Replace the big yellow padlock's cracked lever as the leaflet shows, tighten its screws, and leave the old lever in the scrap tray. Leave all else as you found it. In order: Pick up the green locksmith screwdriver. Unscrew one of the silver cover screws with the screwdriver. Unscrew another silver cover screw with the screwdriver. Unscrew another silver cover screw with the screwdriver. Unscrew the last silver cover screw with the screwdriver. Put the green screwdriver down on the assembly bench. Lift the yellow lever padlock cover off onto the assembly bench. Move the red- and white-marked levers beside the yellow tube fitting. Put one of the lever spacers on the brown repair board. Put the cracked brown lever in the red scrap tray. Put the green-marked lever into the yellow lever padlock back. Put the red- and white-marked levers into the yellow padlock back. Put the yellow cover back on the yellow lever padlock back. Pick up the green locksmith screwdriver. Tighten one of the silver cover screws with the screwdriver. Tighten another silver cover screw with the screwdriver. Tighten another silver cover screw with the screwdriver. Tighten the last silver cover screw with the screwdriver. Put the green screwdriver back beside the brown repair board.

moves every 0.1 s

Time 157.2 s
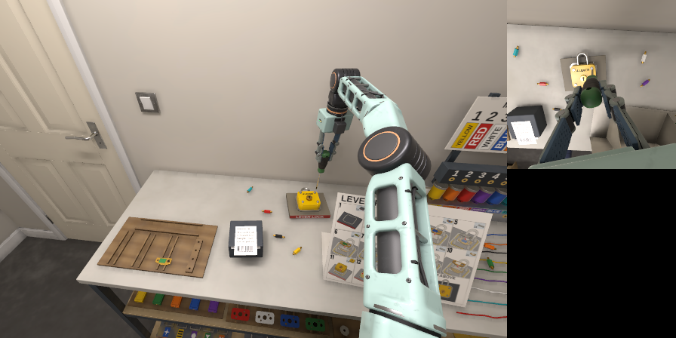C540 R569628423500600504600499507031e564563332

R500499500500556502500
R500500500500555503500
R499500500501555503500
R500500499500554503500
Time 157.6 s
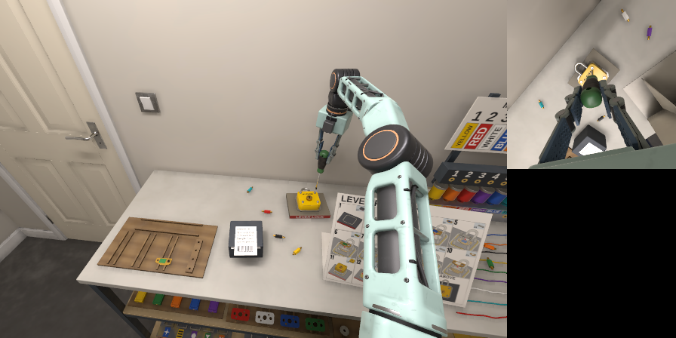C540 R569628423500600505573503432031e563562332

R501499499500556503500
R500500501500555503500e499499500
R500500500500555502500
R500500500500556502500
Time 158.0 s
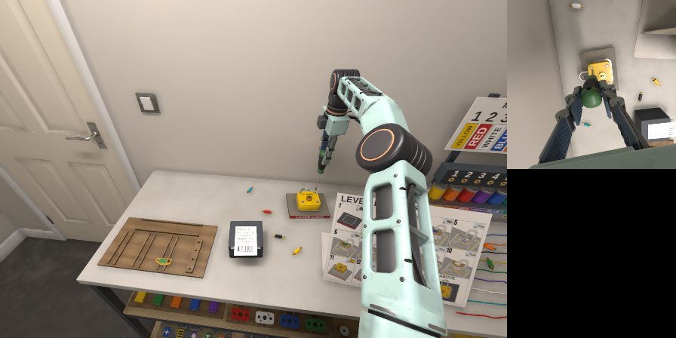C540 R569628423501600505498505400031e562561332

R500499500501556503500
R500499500501551503500
R501500500500532502500
R500499500500511500500
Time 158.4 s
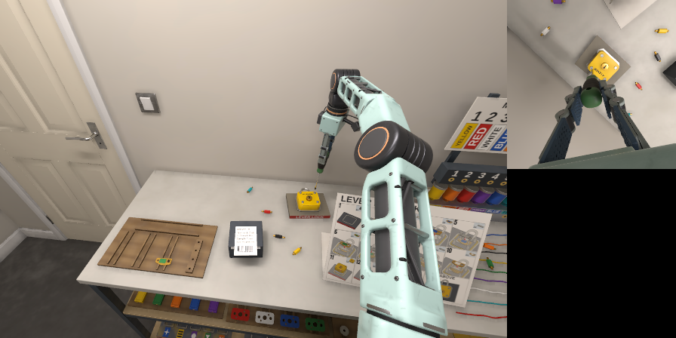C540 R569628423500600505442504419031e561560332

R500500500
R500499500500501500500
R500500500
hold
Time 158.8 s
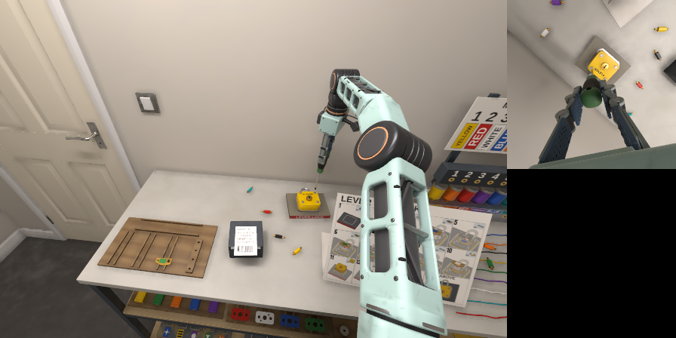C540 R569628423501600505441505419031e561560332

R501501500500501500500
R502508500500507500500
R503515501500513501500
R502515501500510501500e505507501
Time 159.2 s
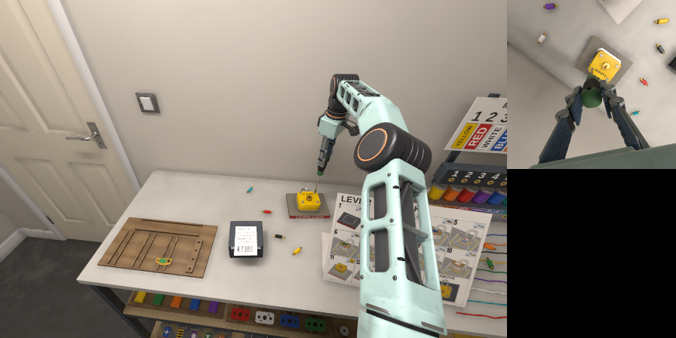C540 R570632423501600505432504427031e562561332

R500510501500502500500
R498504499500492499500
R498502498500483499500
R498502498499468499500
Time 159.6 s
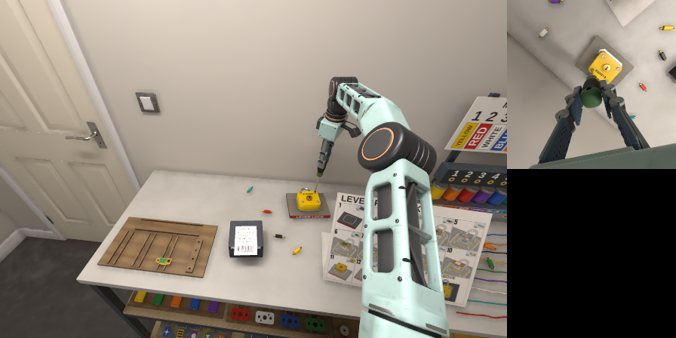C540 R569633423501600506446506416031e563560332

R499502499499455498500
R499502499499449498500
R500502499498448498500
R500502499498448498500
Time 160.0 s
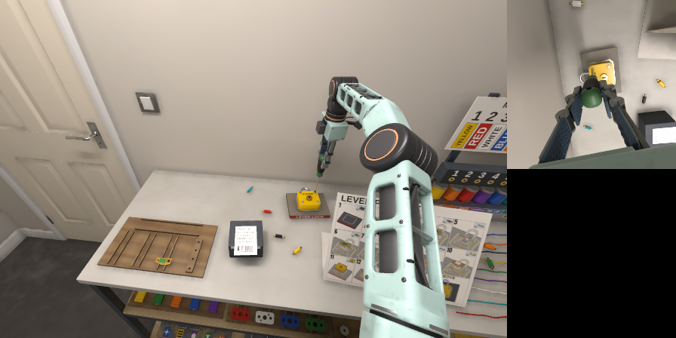C540 R569633423501600506508506401031e564561331

R500502498499447497500e506507502
R500502498499447497500
R501502499498447497500
R501502499498448497500
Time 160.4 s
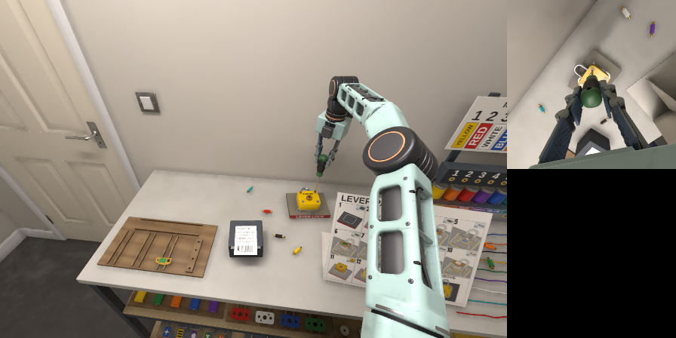C540 R569633423500600505583503445031e566563331

R501502499499448497500
R501502499499448497500
R501502499499448496500
R501502499499448496500
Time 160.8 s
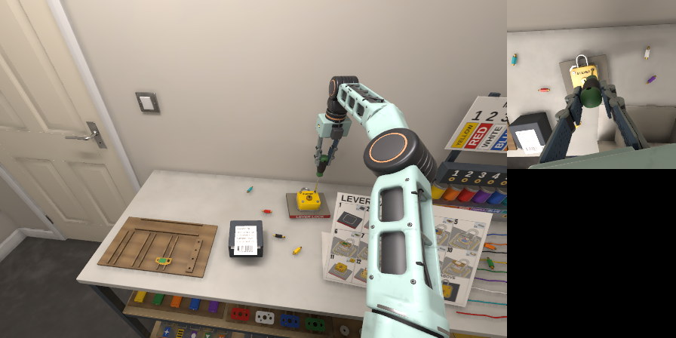C540 R568633423500600505598499519031e567564332

R501502500499447496500
R502502500499448496500e503506501
R501503500500449496500
R502503500500447497500
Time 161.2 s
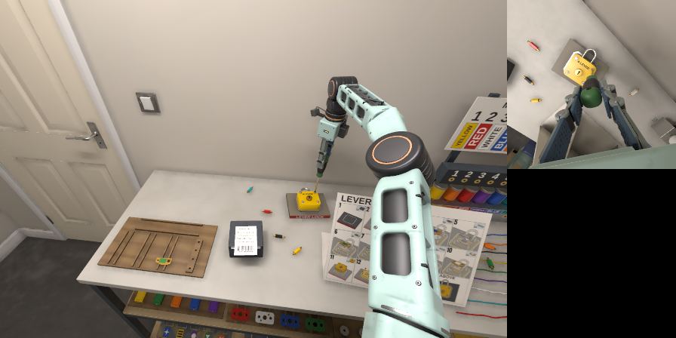C540 R569633423501600505563496577031e568566332

R502502501500448497500
R501502501500448497500
R500503501500448496500
R500503501500448497500
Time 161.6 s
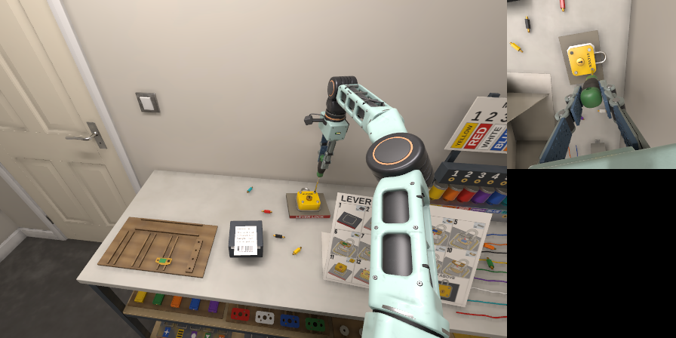C540 R569633423501600504480496598031e568566332

R501502501500452498500
R500501501
R500498501501496500500
R499489501501505500500
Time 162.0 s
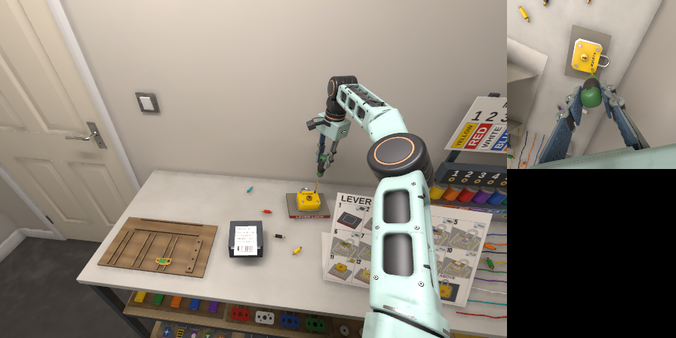C540 R569632423501600504452497588031e568566332

R500481501501508500500
R500485500500525501500e495500501
R500495499500544503500
R500500500500554503500
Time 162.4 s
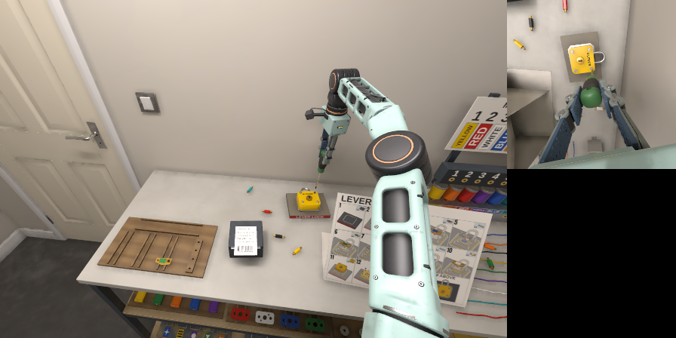C540 R569628423501600505497495600031e567565332

R501499500500556503500
R499499500500555503500
R500500500500555503500
R500500500500555503500
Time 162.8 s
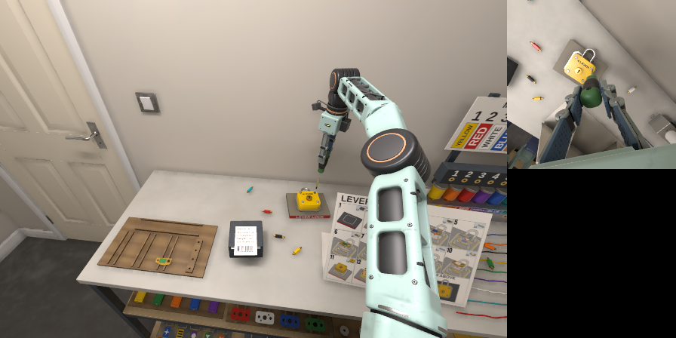C540 R569628423501600504572497569031e565564332

R500500500500556503500
R500500500500555502500e500501500
R500500500500555502500
R500500499500556503500
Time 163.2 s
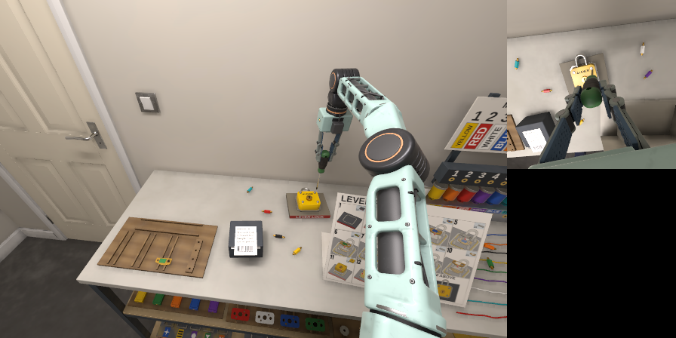C540 R569628423501600504600499492031e564564332

R500499500501555503500
R500499500501555503500
R500499500500555503500
R500500500500554503500
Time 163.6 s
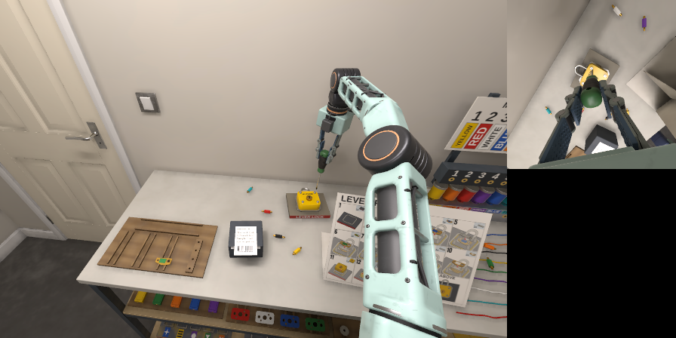C540 R569628423500600505562503422031e564563332

R500501500500555503500
R500500499500556503500e501497499
R500499500501555502500
R501499500501555502500
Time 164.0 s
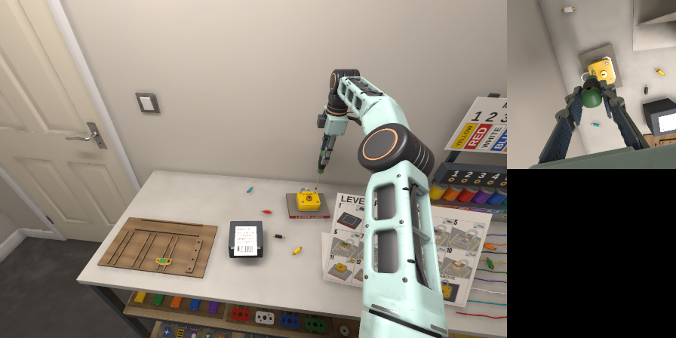C540 R569628423501600505494505400031e563561332

R500499500500556503500
R500500500500556503500
R500501500500551503500
R500500500500532501500
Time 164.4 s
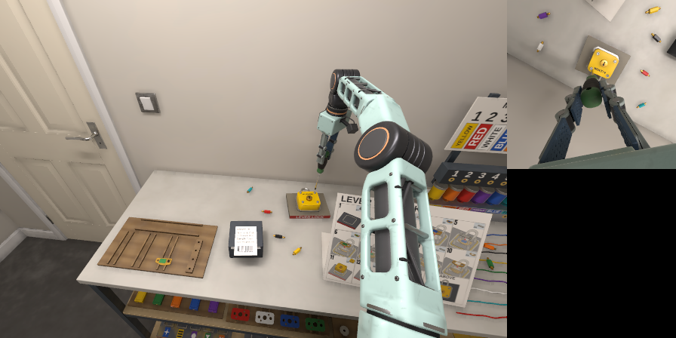C540 R569628423501600505419503441031e561560332

R500499500500511500500
hold
hold
R502507501500507501500
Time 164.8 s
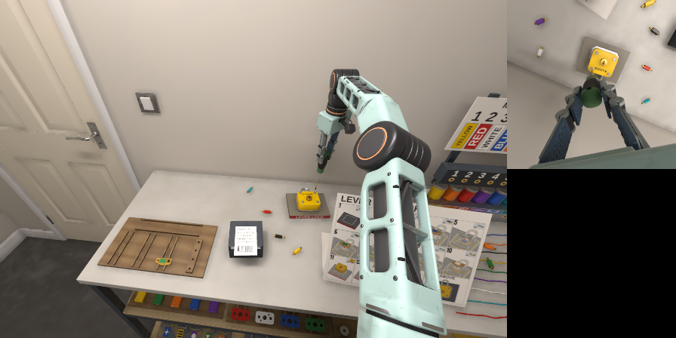C540 R569628423501600505416503446031e561560332

R503514501500513501500e506506499
R502515501500510500500
R500509500500502500500
R498504500501493500500
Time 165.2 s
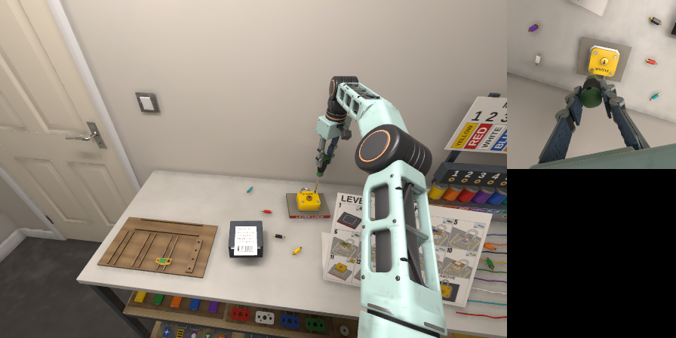C540 R569633423501600505411503455031e562562332

R498502499500483499500
R498502500500468498500
R498502500499455498500
R499502500499450498500
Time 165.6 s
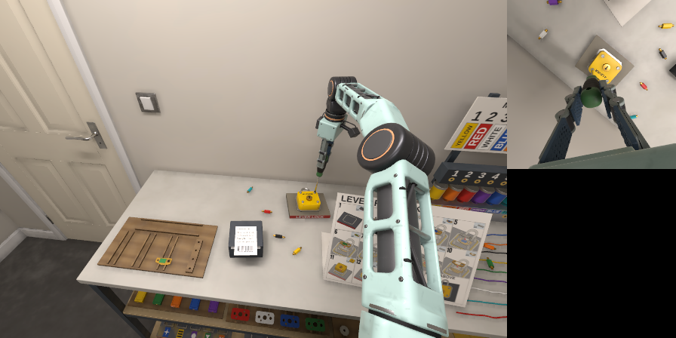C540 R569633424502600506447506416031e563561332

R500502500499448498500
R500502499499449498500
R500502499499449498500
R500502499499448498500e506507501
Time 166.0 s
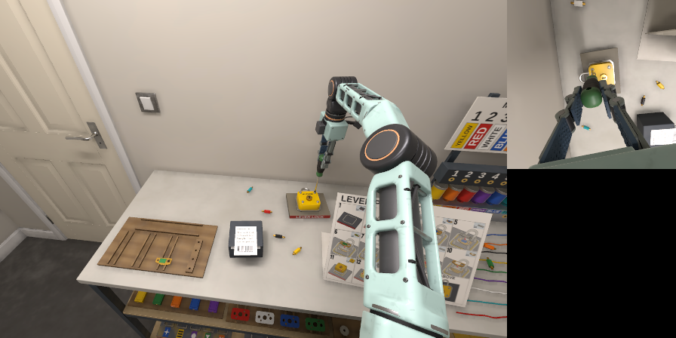C540 R569633424501600506521506402031e564561332

R500502499499448498500
R501502499499449498500
R501502499499448497500
R500502500499448497500
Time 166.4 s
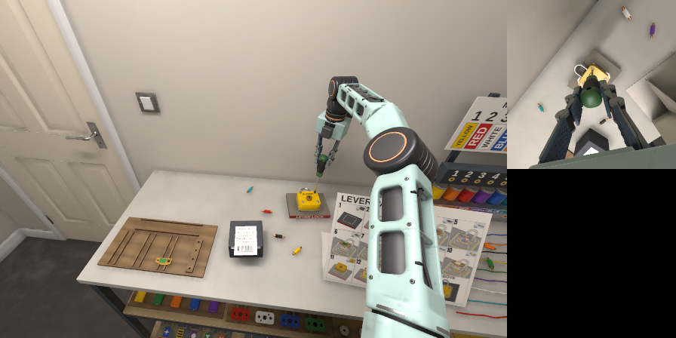C540 R569633423500600506578503438031e566563332

R501502500499449497500
R501502500499448497500
R501502500499448497500
R501502500500449497500e503505501
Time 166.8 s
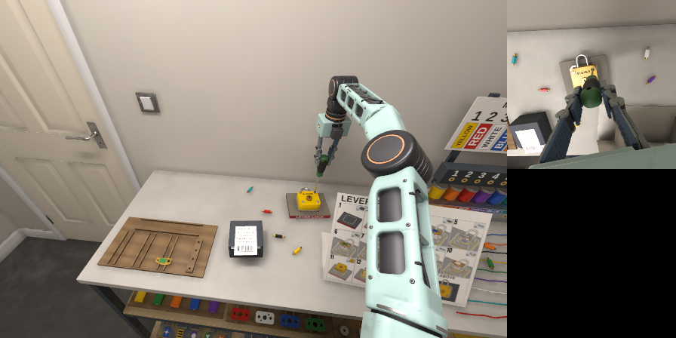C540 R568633423500600504598499519031e566565332

R501502500500448496500
R501502500500448497500
R501502501500448497500
R501502501500449497500
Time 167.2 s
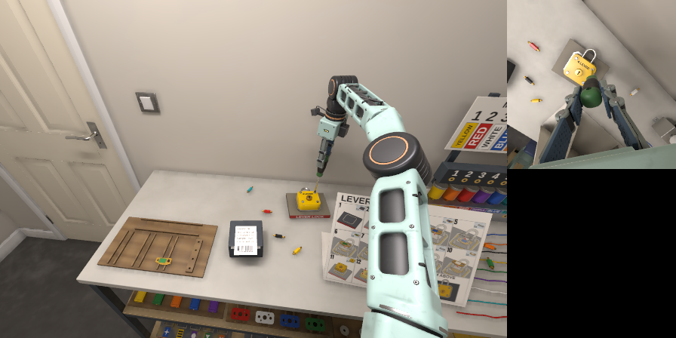C540 R569633423500600504557497582031e567566333

R501502501500449497500e504504500
R501502501500448497500
R501502501500449497500
R501502501501448498500
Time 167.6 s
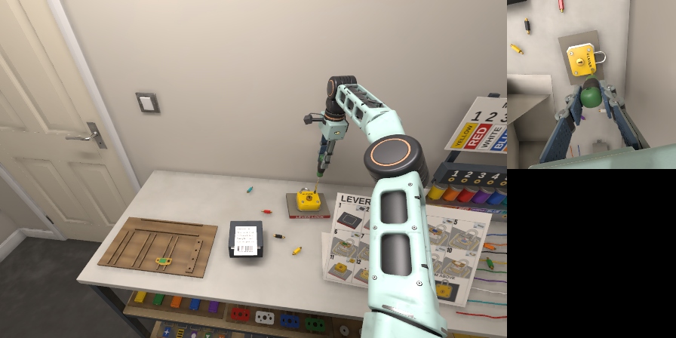C540 R569633423501600504482497598031e567568333

R500502501501449498500
R500502501500449498500
R500502502500453498500
R499501501500473499500
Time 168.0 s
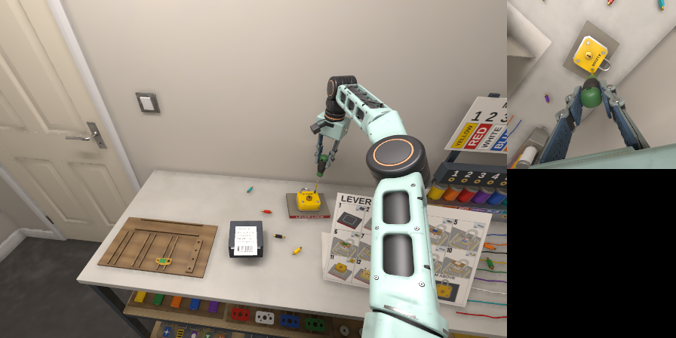C540 R569633423502600504423499564031e568568333

R499498501501496500500
R500489501501505501500
R500480501501508502500
R500484500500525502500e495499500
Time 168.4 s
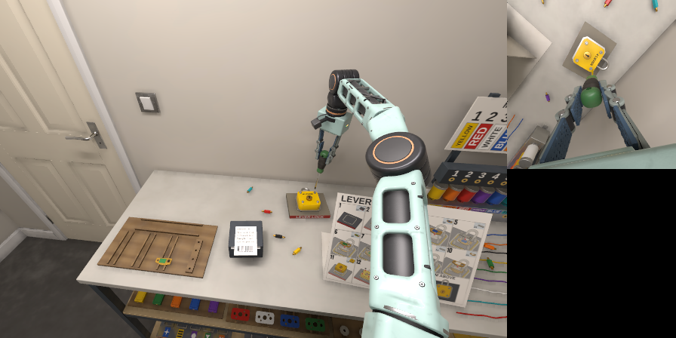C540 R569627423501600505431497572031e567566332

R500495500500544502500e497501501
R500501500500553502500e498501501
R501500500500555502500
R500499499500555503500
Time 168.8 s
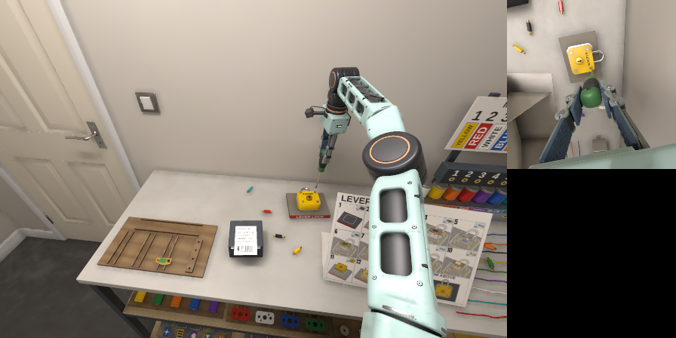C540 R569627423501600504503496600031e566566333

R500500500500555503500
R500500500500555503500
R500500500500555503500
R500499499500555503500
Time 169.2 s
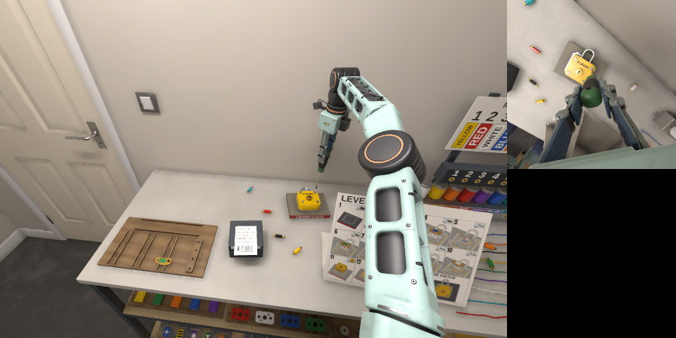C540 R569627423501600504576497565031e564566333

R500499500500556503500
R500500500500555502500
R500500500500555502500e502498498
R500500500501555503500
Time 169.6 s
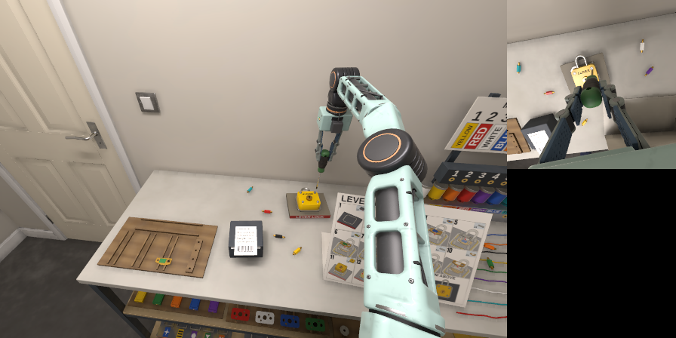C540 R569627423501600504599500487031e564565333

R500500500501555503500
R500500500500556503500
R499500500500554503500
R500499500500554503500
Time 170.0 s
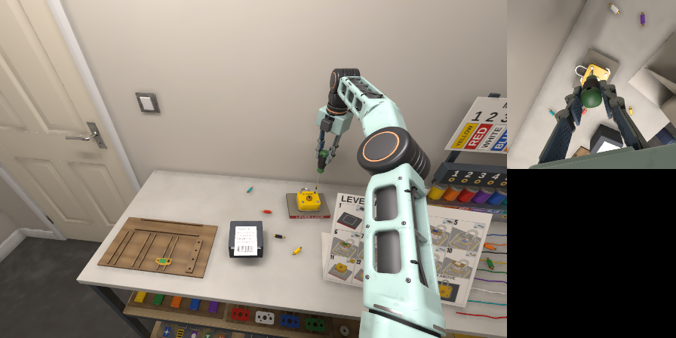C540 R569628423500600505557504418031e564563332

R501499500500555503500e500499499
R500499500501556503500
R500500500500556502500
R500499499500556503500
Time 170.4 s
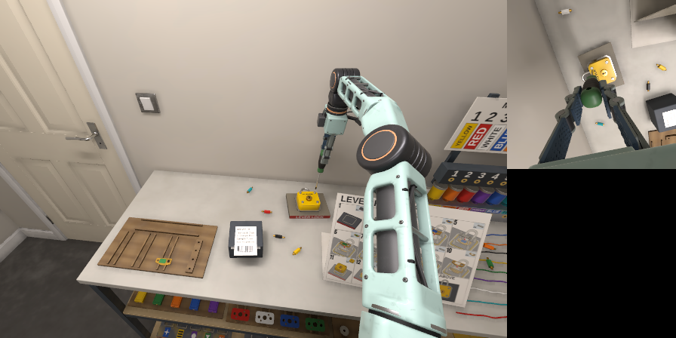C540 R568627423500600505477505403031e563562332

R499500500500551503500
R501500500500531501500
R501500500500511500500
hold
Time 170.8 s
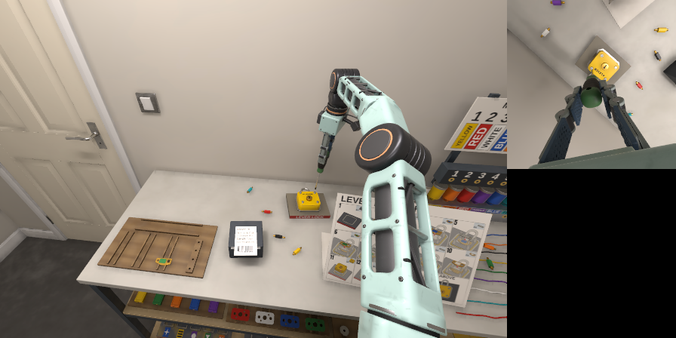C540 R569628423501600505441504419031e562561332

R500499500
R500500500500501500500
R501508501500507500500
R502515501500513501500
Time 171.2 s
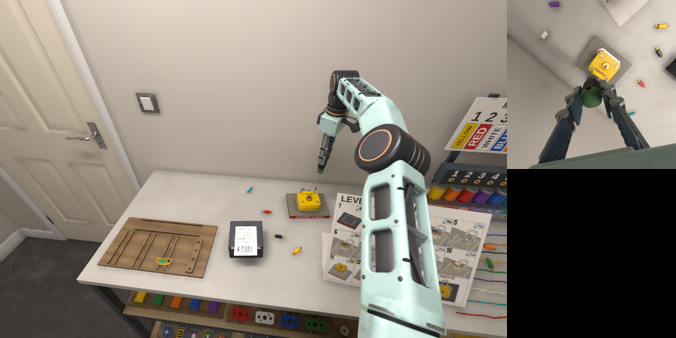C540 R569630423501600505436504424031e562562332

R502515500500510501500
R501509500501502500500e507502500
R498504499501493499500
R498502499500483499500
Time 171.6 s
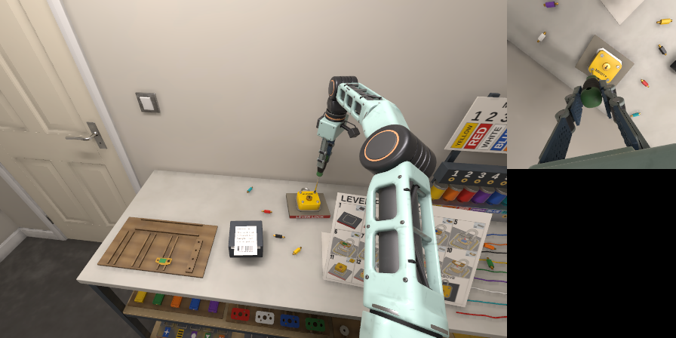C540 R569633423501600506437505423031e564562332

R498502499499468499500
R499502500499456498500
R499502499499450498500
R500502499499448498500
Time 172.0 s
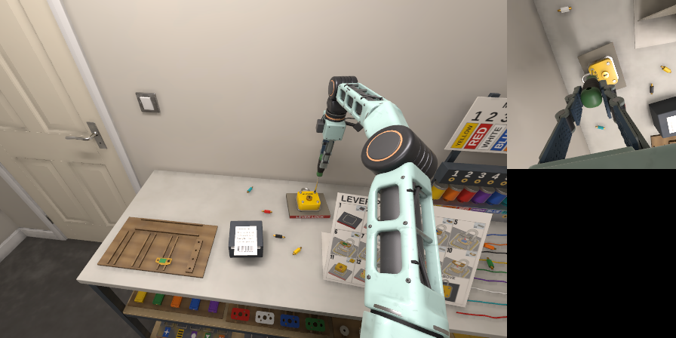C540 R569633423501600506498506400031e565562332

R500502499499449498500
R500502499499449498500
R500502499499449497500
R500502499499449497500e503507502
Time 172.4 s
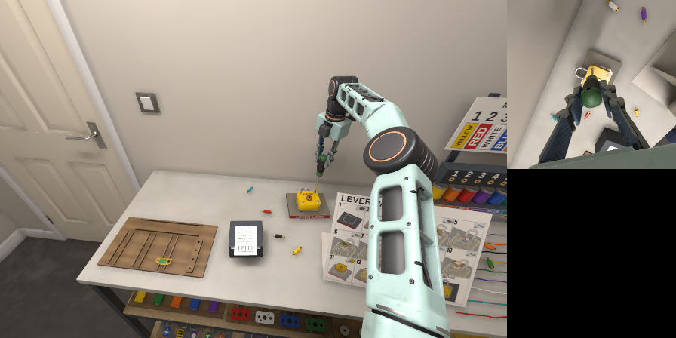C540 R569633423500600506561504421031e566563332

R500502499499449497500
R501502499499449497500
R501502499499449497500
R501502500499449497500
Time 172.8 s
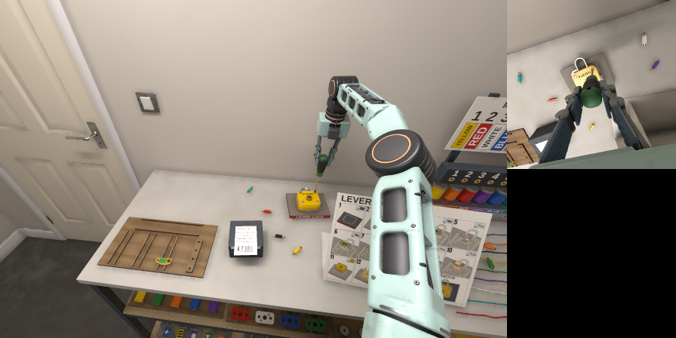C540 R568633423500600505599501485031e567564332

R501502500499449497500
R501502500499449497500e501507502
R500502500500449496500
R501502500500448497500
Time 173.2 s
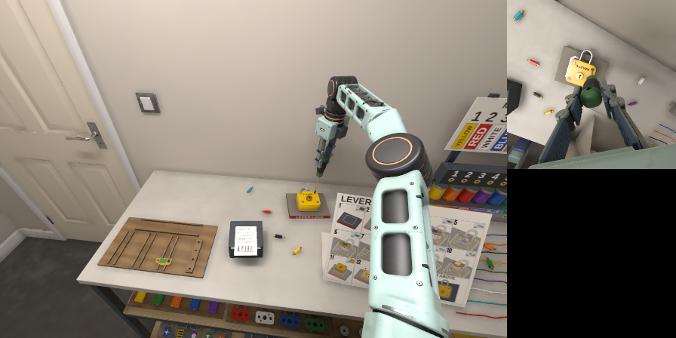C540 R568633423501600505576497565031e568567332

R502502500500448497500
R501502501500449497500
R500502501500449497500
R500502501500448497500e502504500
